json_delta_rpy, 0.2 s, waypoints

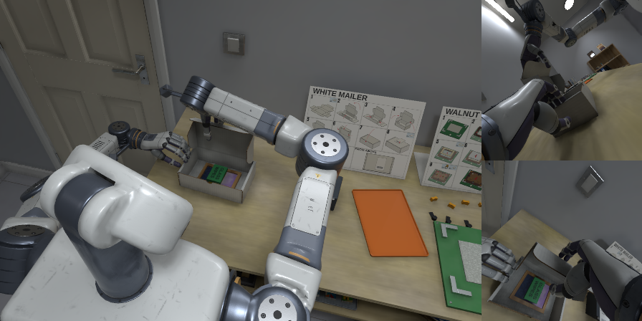R 615 44 198, 1 0 -100, 99 -11 1, 61, tips 15 10 125, 23 86 125, 6 86 125, -10 40 65, -22 39 59. L 586 153 57, -4 -77 -63, 4 63 -78, 33, tips 15 -24 124, 21 -72 125, 4 -71 125, -13 -70 122, -27 -72 109. Base. Camera -141 -211 894, 67 15 -72, 24 -97 2

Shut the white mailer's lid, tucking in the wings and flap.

{"right": {"position": {"x": -43.6, "y": 9.9, "z": -20.0}, "rotation": {"roll": -0.1, "pitch": 0.0, "yaw": 0.0}, "grip": 0.71, "thumb": {"thumb_x": 0.1, "thumb_y": -4.5, "thumb_z": -0.7}, "index": {"index_x": 0.0, "index_y": 2.4, "index_z": 0.1}, "middle": {"middle_x": 0.0, "middle_y": 2.9, "middle_z": 0.0}, "ring": {"ring_x": 0.0, "ring_y": 0.1, "ring_z": 1.5}, "little": {"little_x": 0.3, "little_y": 0.0, "little_z": -0.8}}, "left": {"position": {"x": -0.1, "y": -1.2, "z": -8.2}, "rotation": {"roll": 1.1, "pitch": 0.3, "yaw": 0.6}, "grip": 0.18, "thumb": {"thumb_x": 0.0, "thumb_y": 0.0, "thumb_z": 0.4}, "index": {"index_x": -0.2, "index_y": 5.0, "index_z": -0.8}, "middle": {"middle_x": 0.0, "middle_y": 6.6, "middle_z": -1.0}, "ring": {"ring_x": 0.0, "ring_y": -0.2, "ring_z": 0.0}, "little": {"little_x": 0.1, "little_y": -0.4, "little_z": 0.0}}, "base": {"forward": 0.0, "left": -0.1, "turn_left": 0.0}}
